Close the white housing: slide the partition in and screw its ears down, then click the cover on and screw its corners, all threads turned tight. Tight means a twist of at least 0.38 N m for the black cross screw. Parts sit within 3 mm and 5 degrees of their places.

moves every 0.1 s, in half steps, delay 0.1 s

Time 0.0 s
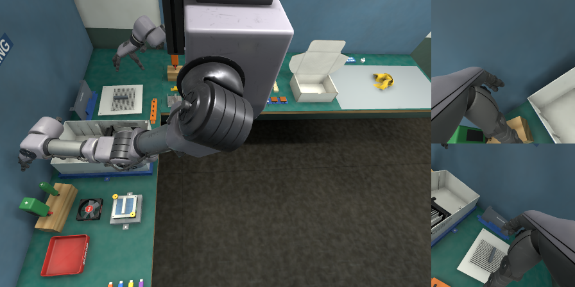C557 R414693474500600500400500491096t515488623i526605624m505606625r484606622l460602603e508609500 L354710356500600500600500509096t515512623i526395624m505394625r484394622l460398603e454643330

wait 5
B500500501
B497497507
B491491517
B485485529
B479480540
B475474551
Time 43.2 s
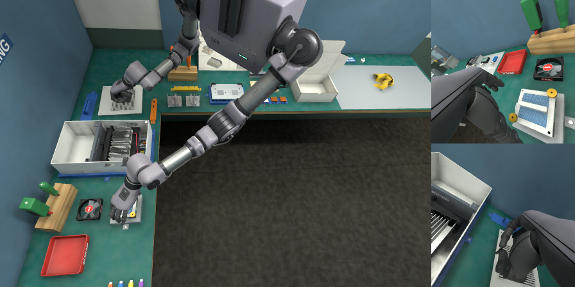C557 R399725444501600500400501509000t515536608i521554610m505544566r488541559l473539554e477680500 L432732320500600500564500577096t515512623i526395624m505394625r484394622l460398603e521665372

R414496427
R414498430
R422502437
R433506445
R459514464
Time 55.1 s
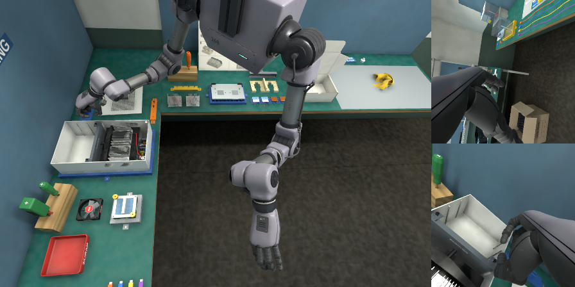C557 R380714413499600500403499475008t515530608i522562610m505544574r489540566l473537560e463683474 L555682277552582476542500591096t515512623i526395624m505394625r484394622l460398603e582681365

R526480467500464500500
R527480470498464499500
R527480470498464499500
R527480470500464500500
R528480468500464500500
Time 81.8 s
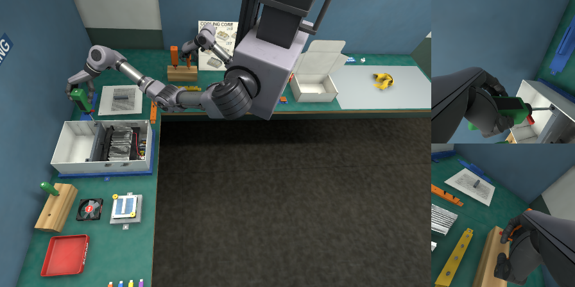C557 R479728537500600501401499513008t515530608i522562610m505544574r489540566l473537560e566712495 L372699424494584445599499488035t514478624i523428626m505428625r487428621l467431610e469680414

Lt507448473l500504499
hold
L506524494
L506526494
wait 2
L507528497
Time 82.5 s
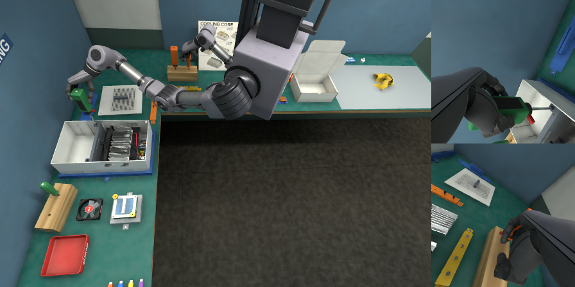C557 R479728537500600501401499513008t515530608i522562610m505544574r489540566l473537560e566712495 L372699424495584446599498488035t515478624i523428626m505428625r487428621l468432609e469679414

hold
hold
L507520497499498497500
L505512496499494497500l500503500
L505504496500490500500
L502496497500486500500
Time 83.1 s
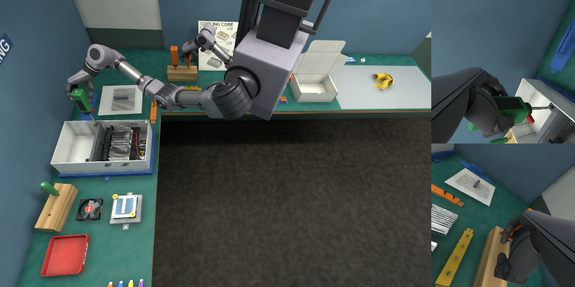C557 R479728537500600501401500513008t515530608i522562610m505544574r489540566l473537560e566712495 L373699424498584445600497492035t515478624i523428626m505428625r487428621l468432609e468678415

L498492499500482500500
L496490500500480500500
L497490501499486502500
L498494499499492502500
L500498500500494500500
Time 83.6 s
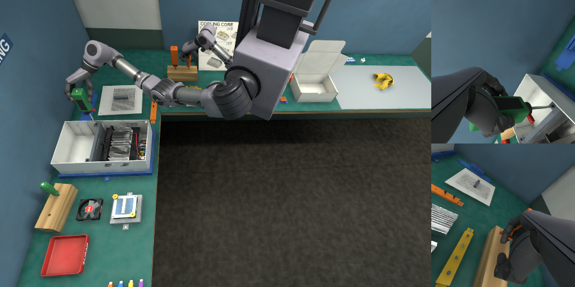C557 R480728537500600501401500513008t515530608i522562610m505544574r489540566l473537560e566712495 L373697424505584446600498506035t515478624i523428626m505428625r487428621l468433609e465673416

L497498501500494500500
L497496501500494500500
L499496502500496500500
hold
L499498502500498500500
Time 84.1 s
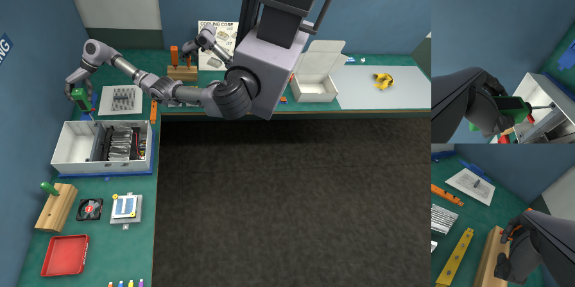C557 R480728537500600501401500513008t515530608i522562610m505544574r489540566l473537560e566712495 L373697424508584446599498511035t515478624i523428626m505428625r487428621l468433609e464671416

hold
hold
R500482500 L501482498
R500462500 L504464493500502500500
R499436502 L514454475500504500500
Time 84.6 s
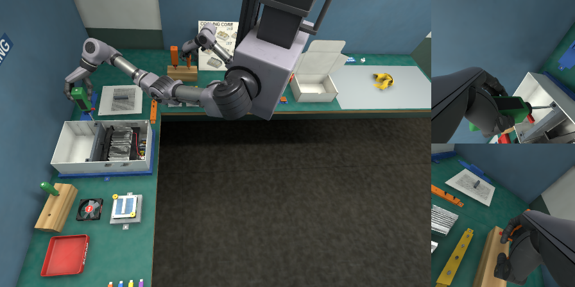C557 R480724537500600501401500513008t515530608i522562610m505544574r489540566l473537560e565711496 L373694423508584446599498511035t515478624i523428626m505428625r487428621l468433609e463670417

R500416500 L523456453500508500500
R501406498498498499500 L538468427497510501500
R500410500 L546480411497512501500
R500428500 L550488404497514501500
R500450500 L551488402497514501500
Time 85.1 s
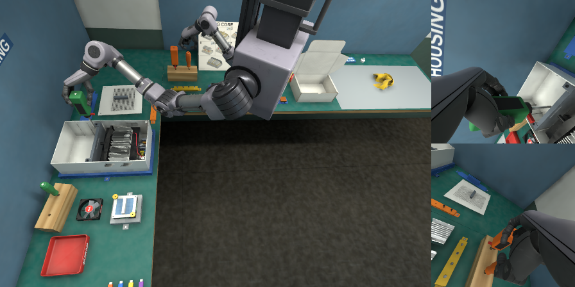C557 R480704537500600501401500512008t515530608i522562610m505544574r489540566l473537560e559707504 L381687407502584445600499502035t515478624i523428626m505428625r487428621l468433609e468682410

R500476500 L550488404497514501500
L550488401497514501500
L549488403497514501500
L550488401497512501500
L550488404497512501500t505448472l500503500
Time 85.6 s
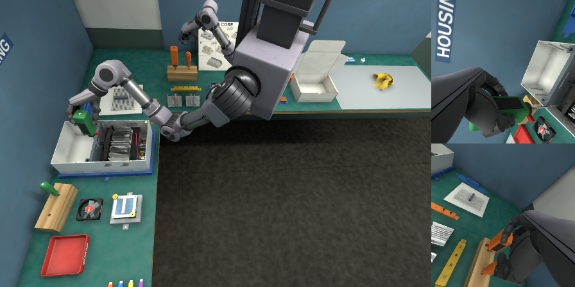C557 R480699537500600500401500512008t515530608i522562610m505544574r489540566l473537560e556705507 L395684381493583444599500488035t515478624i523428626m505428625r487428621l468433609e475698391

L546490411498512499500
L537490429498510499500
L524492451500506500500
R499500502500500500500 L512496477500504500500
R500500500 L503498492
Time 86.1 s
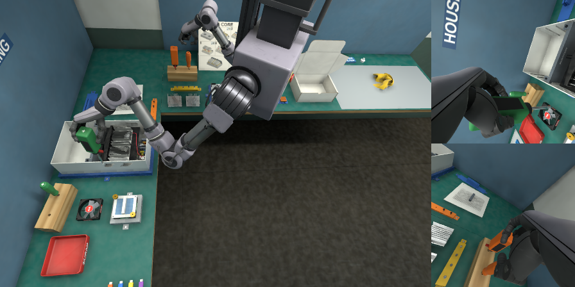C557 R480699537500600500401500512008t515530608i522562610m505544574r489540566l473537560e556705507 L404682362488582444598500479035t514478624i523428626m505428625r487428621l468432610e478702362

hold
hold
hold
hold
R500496500 L500494500
R500486500e502484501 L500482500e500486504
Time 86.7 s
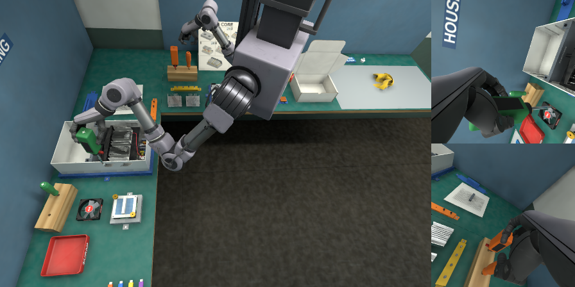C557 R480699537500600500401500512008t515530608i522562610m505544574r489540566l473537560e556705507 L404682362488582444598500479035t514478624i523428626m505428625r487428621l468432610e478702359

R500470500e502468501 L500468500e501470503
R497456501e499456502 L499454502e500458504
R498446499e495452504 L500446500e494452506
R500448500e497454505 L500446500e494454506
R500456500e499456502 L498454499e498456503
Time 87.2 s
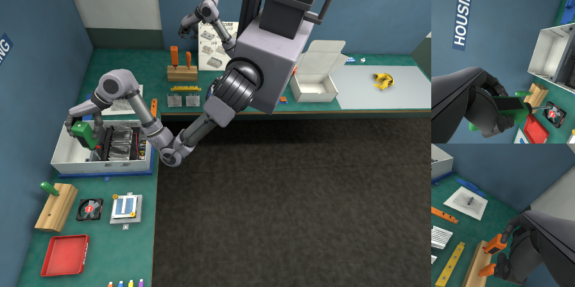C557 R480687537500600500401500512008t515530608i522562610m505544574r489540566l473537560e555695508 L404670362488582444598500479035t514478624i523428626m505428625r487428621l468432610e477691360

R500458500e500458500 L500458500e499458502
R498460499e500458500 L500458500e501458503
R497460501e502458501 L500458500e501458503
R500460500e503458499 L500458500e502458501
R500458500e503458499 L500458500t507448472l500504499e502458501
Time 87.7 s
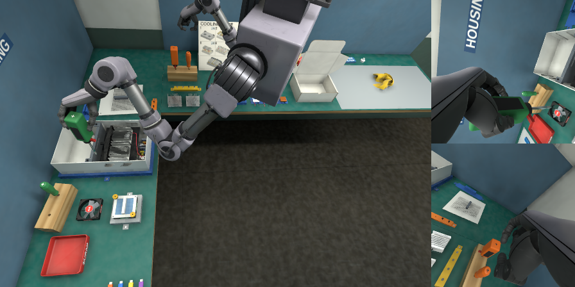C557 R480676537500600500401500512008t515530608i522562610m505544574r489540566l473537560e555684508 L404659362488582444598500479035t514478624i523428626m505428625r487428621l468432610e477680360

R500464500e505460496 L498462499e506460499
R500480500e506472494 L498478499e508472498
L500492500l500503500
hold
hold
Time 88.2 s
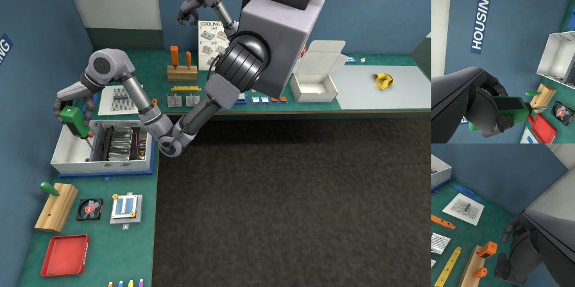C557 R480672537500600500401500512008t515530608i522562610m505544574r489540566l473537560e556678507 L404655362488582444598500479035t514478624i523428626m505428625r487428621l468432609e478675359

hold
hold
B500500501
B499498505
B498495512
B497492520
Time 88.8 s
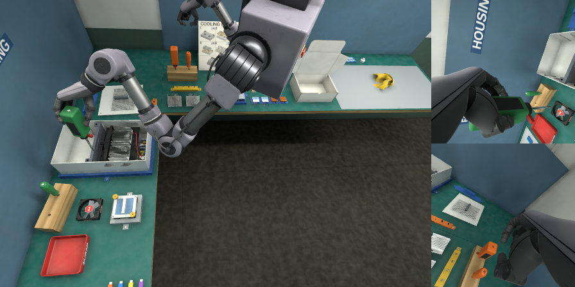C557 R479672536500600500401500511008t515530608i522562610m505544574r489540566l473537560e556678508 L405654361489582444598500480035t514478624i523428626m505428625r487428621l468432609e480674359

B496490526
B495487533
B494484539
B493482545
Lt508448472l499503499 B493480550
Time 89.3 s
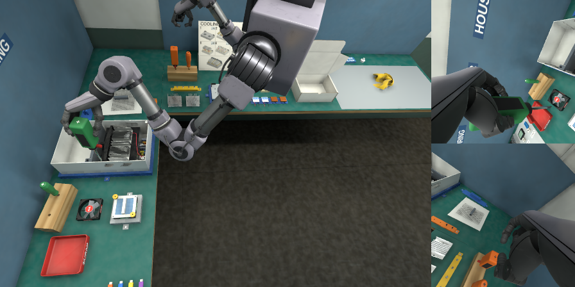C557 R472672532500600500400500501008t515530608i522562610m505544574r489540566l473537560e551678511 L416654350494582443599500490035t514478624i523428626m505428625r487428621l468432609e490674355

Ll499503499 B493478556
Ll499503500 B492475562
Ll499502500 B491474566
Lr500506499l499502500 B490472570
Ll499503500 B490471573
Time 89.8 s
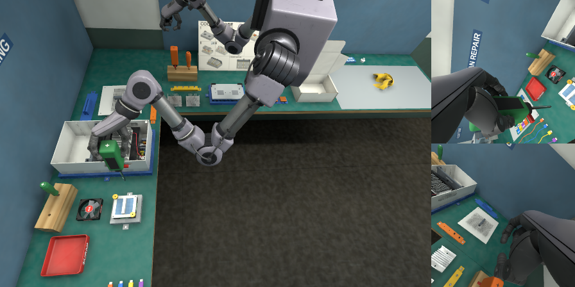C557 R458672521500600500402500480008t515530608i522562610m505544574r489540566l473537560e539678517 L442654331506582443599500511035t515478624i523428626m505428625r487428621l468433609e513674352

Ll499503500 B490469577
Ll499503500 B490467581
Ll499503500 B489467583
Lt506448472l499503499 B489466584
Ll499503499 B489466585
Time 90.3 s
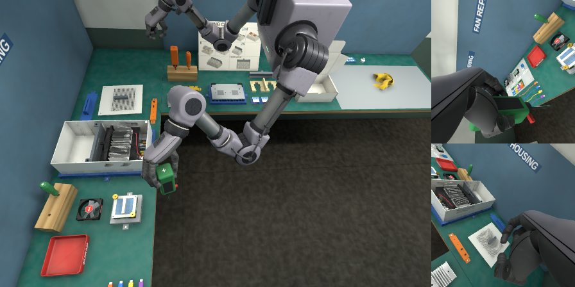C557 R444672501500600500412500453008t515530608i522562610m505544574r489540566l473537560e523678520 L482654314522582448592500539035t515478624i523428626m505428625r487428621l468433609e544674354

Ll499503500 B489465588
Ll499502500 B489465589
Ll499503500 B489465587
Ll499503500 B489465586
Ll499503500 B489466583
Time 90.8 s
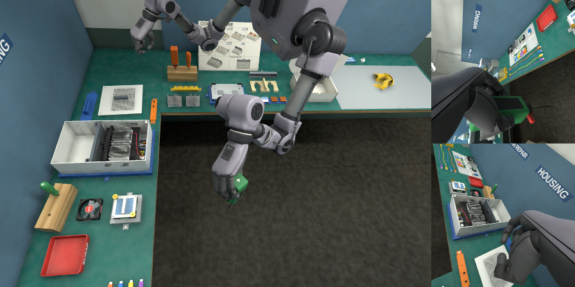C557 R435672475500600500431500427008t515530608i522562610m505544574r489540566l473537560e504678518 L531654310538582457575500566035t515478624i523428626m505428625r487428621l468433609e577674368

Ll499503499 B489467582
Ll499504499 B490468580
Ll499503500 B490470576
Ll499502500 B490471572
Ll499503500 B490472570
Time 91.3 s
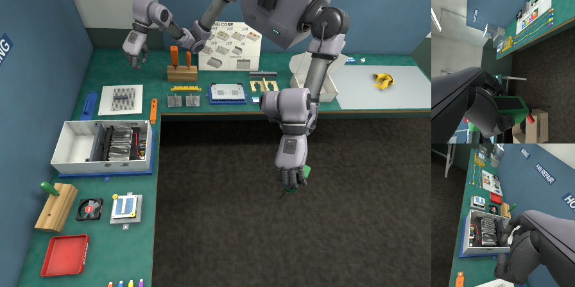C557 R435672447500600500458500409008t515530608i522562610m505544574r489540566l473537560e485678510 L578654322549582471550500587035t515478624i523428626m505428625r487428621l468433609e605674394

Ll499503500 B491474565
Ll499503500 B492476561
Ll499503499 B493478555
Ll499504499 B493481549
Ll499503500 B494483543
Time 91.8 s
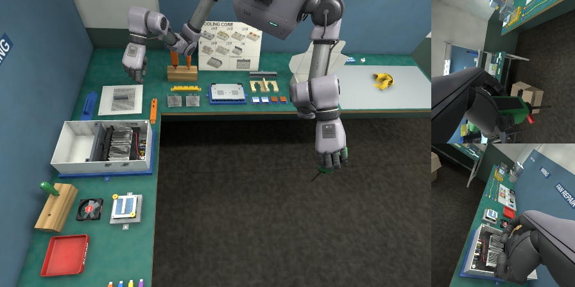C557 R440672429500600500480500402008t515530608i522562610m505544574r489540566l473537560e475678502 L608654339555582483529500596035t515478624i523428626m505428625r487428621l468433609e618674414

Ll499502500 B495486537
Ll499503500 B496488531
Ll499503499 B496491524
Ll499503499 B497493516
Ll499503500 B498496509
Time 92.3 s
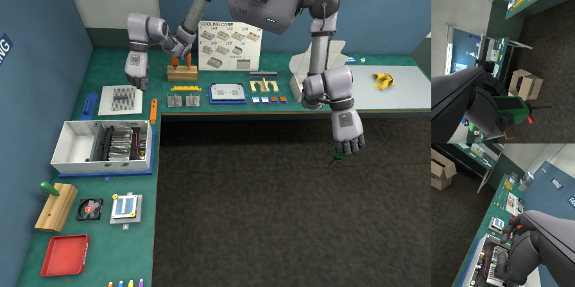C557 R445672420500600500491500400008t515530608i522562610m505544574r489540566l473537560e471678497 L622654350556582490518500598035t515478624i523428626m505428625r487428621l468433609e622674424

Ll499502500
Ll499502500
R501500498 Ll499503500
Ll499503500
Ll499503500
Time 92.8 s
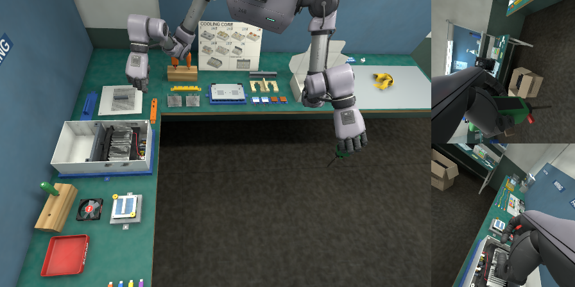C557 R445672419500600500492500400008t515530608i522562610m505544574r489540566l473537560e471678497 L623654351556582490517500599035t515478624i523428626m505428625r487428621l468433609e622674425

Ll499503499
Ll499503499
Lm500517495l499503500
Lt506448473l499502500
Ll499503500
Lm500517494l499503500
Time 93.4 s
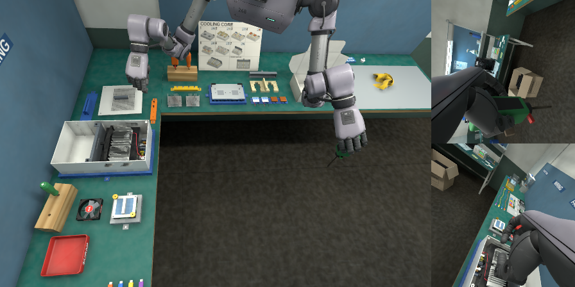C557 R445672419500600500492500400008t515530608i522562610m505544574r489540566l473537560e471678497 L623654351556582490517500599035t515478624i523428626m505428626r487428621l468432609e622674425

Rt500499502i500503503m500500502 Ll499503500
Rt499491510i501513512m500502516r500498508l500499502 Ll499503500
Rt499475516i502529516m500517537r500505532l501499519 Ll499504499
Rt500468512i503533510m500549545r498536552l497516542 Ll499504499
Rt501470504i502524502m500557531r495564543l490551543 Ll499503499
Ri501513498m500538511r495557519l487562521 Ll499503500
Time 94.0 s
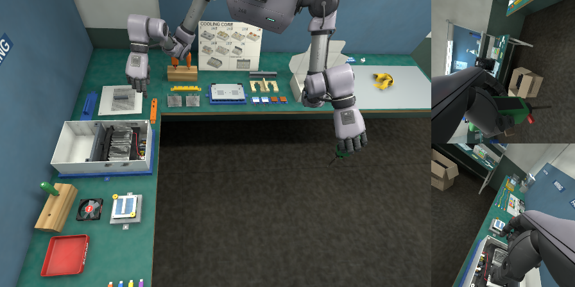C557 R445672419500600500492500400071t515501625i525597626m505576621r488560614l472544595e471678497 L623654351556582490517500599035t515478624i523428626m505428625r487428621l468433609e622674425

Rt500491498m500519500r498527502l491542500 Ll499502500
Rm500508500r499510499l496518494 Ll499503500
Rl498507497 Ll499503500
R499502502500502500500t500507501i500498500m500496500r500499499l500501499 Ll499503500
R490512512500506500500t500511502i499494501m500491500r501493499l501496502 Ll499503500
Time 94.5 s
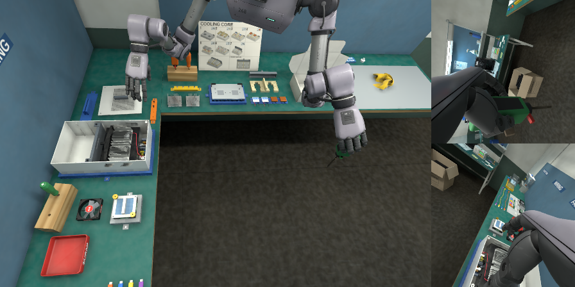C557 R445672419500600500492500400096t515488623i526605625m505607625r484605622l460601604e471678497 L623654351556582490517500599035t515478624i523428626m505428625r487428621l468432609e622674425

R476524525500514500500t500512501i499492501m500489500r501491500l501495503 Ll499503499
R461542542500524500500t500511500i499491500m500489500r501490500l501495502 Ll499504499
R452554552500530500500t500511500i499490500m500490500r501490500l501493503 Ll499503500
R446560561500534500500t500511500i499490500m500490500r501490500l502493502 Ll499502500
R443562563500534500500t500511500i499490500m500490500r501490500l502491501 Ll499503500
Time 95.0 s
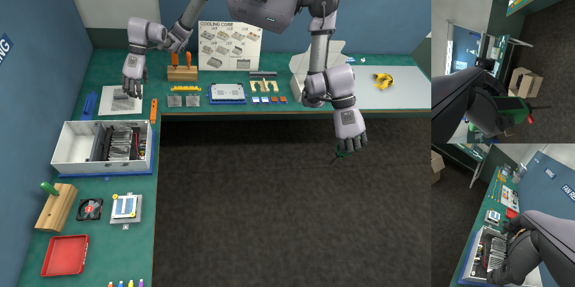C557 R438680427500600500477500403071t515505624i525592625m505591625r485591622l463592608e466677513 L623654351556582490517500599035t515478624i523428626m505428625r487428621l468433609e622674425

R444560561500534500500t500511500i499490500m500489500r501489500l502491500 Ll499503500
R443560563499534502500t500509500i499490500m500489500r501489500l502491500 Ll499503500
R443562563499534502500t500502500i499490500m500495500r500495500 Ll499503499
R443564563500536500500t500502500i500495500m500495500r500495500l501494500 Ll499504499
R445560560500536500500t500499500i500499500m500499500 Ll499503500
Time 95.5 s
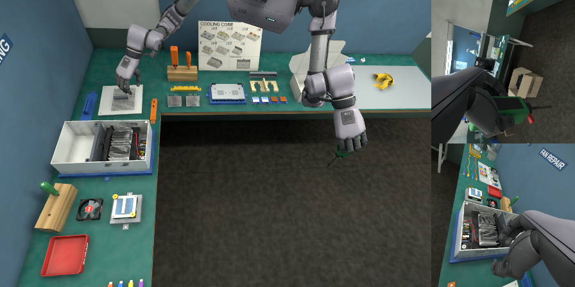C557 R421698446500600500445500417041t515519624i523574626m505575625r487576622l466577609e457666545 L623654351556582491517500599035t515478624i523428626m505428625r487428621l468433609e622674425

R445560560500534500500t501515497i499493499m500495499 Ll499502500
R443562563500534500500t500501500i500498500m500499500l500499500 Ll499503500
R443562563499536502500t500505499i500496499m500498499 Ll499503500
R445562560499534502500t499495501i500502500m500501500 Ll499503500
R448564559500534500500 Lt505448472l499503499
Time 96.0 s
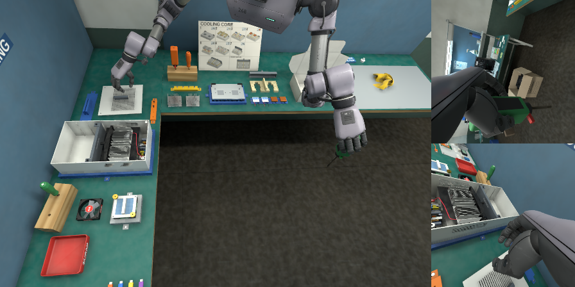C557 R406714462500600500421500439030t515525624i523570625m505571625r487573622l466574609e456660554 L623654351556582491517500599035t515478624i523428626m505428625r487428621l468432609e622674425

R445568560502534501500t500496501 Ll499504499
R445570560502534501500 Lr501507499l499503499
R446568558500534500500 Lt507448473l499503500
R449566557499532502500 Li497531489l499503500
R450564556501532503500 Ll499503500
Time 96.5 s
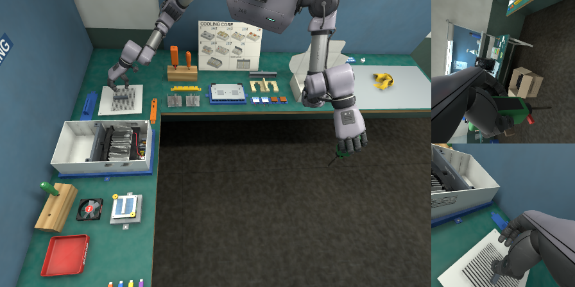C557 R391732478501600500406501466036t515521625i523572625m505572625r487573622l466574609e460664552 L623654351556582490517500599035t514478624i523428626m505428625r487428622l467432609e622674425

R452562552502530501500 Ll499503500
R461550542500524500500 Ll499503500
R473534528499516502500 Ll499503500
R487516513 Ll499504499
Ll499504499
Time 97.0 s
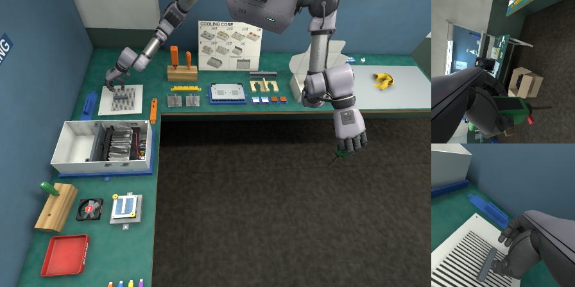C557 R381745489500600500401500486036t515521625i523572625m505572625r487573622l466574609e461668547 L623654351556582490517500599035t514478624i523428626m505428625r487428622l467432609e622674425

R501498498500502500500 Ll499503500
Ll499503500
Ll499503500
R500504500 Ll499503500
R500514500 Ll499503500
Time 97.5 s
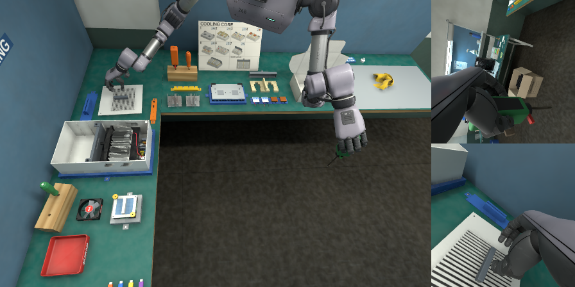C557 R381744489500600500401500487036t515521625i523572625m505572625r487573622l466574609e461668547 L623654351556582490517500599035t514478624i523428626m505428625r487428622l467432609e622674425

R501530498 Ll499504499
R501546498 Ll499504499
R500558500 Ll499503500
R500558500502500501500 Ll498503500
R501548498 Ll498503500
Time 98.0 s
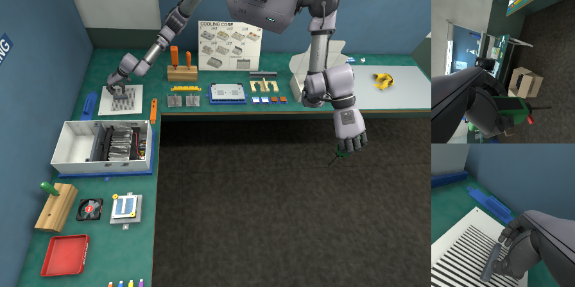C557 R381755489500600500401500487036t515521625i523572625m505572625r487573622l466574609e465674538 L623654351557582490517500599035t514478624i523428626m505428625r487428622l467432609e622674425

R501536498 Ll498503500
R505532503500500500500 Lr501508498l498503500
R513534506t503506500 Lt508448472l498504499
Rt503514498i500496499m500499500 Ll498504499
Rt504526495i499490498m500496500 Ll498503500
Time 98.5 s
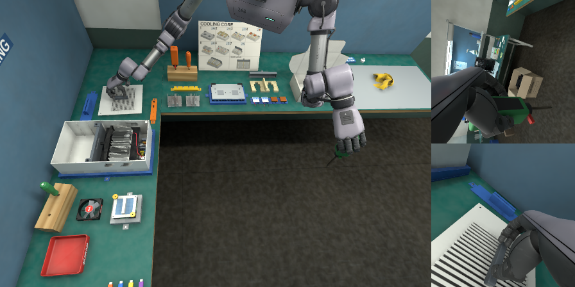C557 R379758488501600500401501486042t513515624i523572625m505572624r487573622l466573609e464675534 L622655351556582490517500599035t515478624i523428626m505428625r487428621l468432609e622674425

Rt505538489i499484496m500492499 Ll498502500
Rt507551480i498480493m500487497r501494500l501494500 Ll498503500
Rt509554475i499482493m500487496r501493500l501493500 Ll498503500
Rt507534481i499486494m500488498r501492500l502492500 Ll498503500
Rt505520488i499483493m500492501r501492500l502493500 Ll498503500
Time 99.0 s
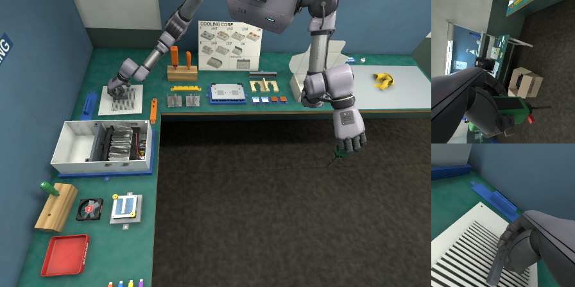C557 R379760488500600500401500486000t514552614i521556621m505559618r487567622l468568609e465676533 L622655351556582490517500599035t515478624i523428626m505428625r487428621l468432609e622675425

Rt506520487i498481492m500492501r501493500l501494500 Ll498503499
Rt506522485i498480491m500492501r501494500l501494500 Ll498503499
Rt507524484i498480491m500491501r500496500l501495500 Ll498503500
Rt507525483i498479490r500496500l501496500 Ll498502500
R512514508t506524484i498480490m500492500r500497500l501497500 Ll498502500
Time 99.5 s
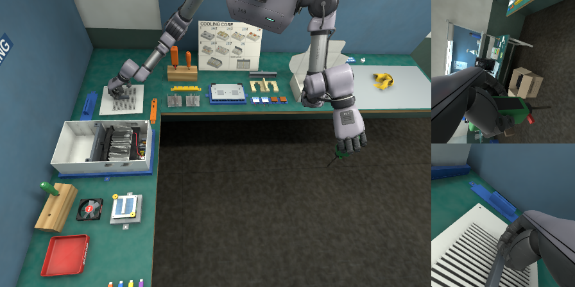C557 R379760488498600500401498486000t514552616i521554623m505555619r488557622l470558609e465675533 L622655351556582490517500599035t515478624i523428626m505428625r487428621l468433609e622674425

R513506509t505518488i499484493m500494501r500497500l501497500 Ll498503500
R512504508t504512492i499488495m500496502 Ll498503500
Rt502506496i499492497m500497502r500498500 Ll498503500
Rt499484506i500506503m500508505r500498500l500498500 Ll498503500
R503502499500500500500t499487506i500503504m500505505r500497500l500498500 Ll498503500
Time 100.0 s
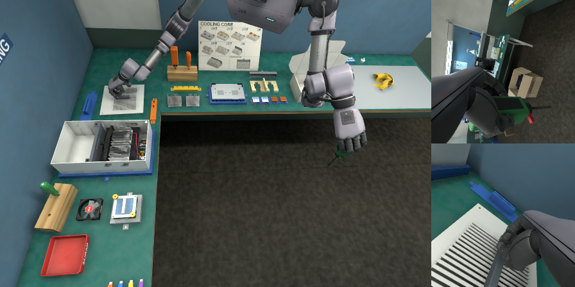C557 R380759489499600500401499486000t515550617i521554623m505554621r489553622l470554609e465675535 L623654351556582490517500599035t515478624i523428626m505428625r487428621l468433609e622674425

Rt499488505i500501503m500504505 Ll498503499
Ri499495500m500502504l500499500 Ll498503499
Rt500495502i499494499m500500503 Ll498503500
Rm500500503 Lt506448472l498502500
R506504502t500494502i500497499m500504502 Ll498502500
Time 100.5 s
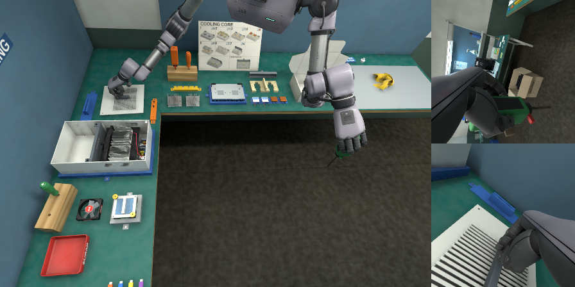C557 R380758488499600500401499486000t514539622i521553626m505551624r489550622l471552609e465675535 L622654351556582490517500599035t515478624i523428626m505428625r487428621l468433609e622674425

R508490495501494498500t502516494i499488495m500499499 Ll498503500
R510468488501484498500t506535480i498479488m500493495 Ll498503500
R508438477500474500500t508544469i498475484m500487493 Ll498503500
R509416468500466500500t510541471i498474483 Ll498503499
R511410464501464498500t510537474i498475484 Ll498503499
